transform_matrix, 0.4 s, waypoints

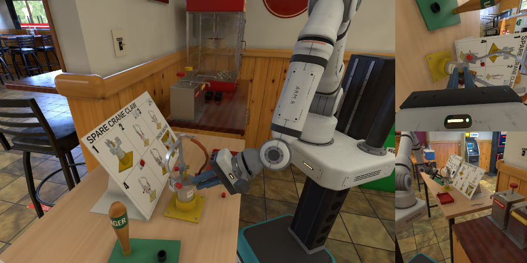R 599 138 1028, 69 -45 -57, 48 -31 82, 12. Base. Camera 751 558 1423, -29 -84 -46, -95 32 1
matrix: 0.541 0.483 0.688 0.599 0.841 -0.308 -0.445 0.138 -0.003 0.820 -0.573 1.028; gripper: 0.012
base: 0.000 0.000 0.000

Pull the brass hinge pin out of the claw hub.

matrix: 0.540 0.483 0.689 0.601 0.841 -0.307 -0.444 0.142 -0.003 0.820 -0.573 1.029; gripper: 0.000
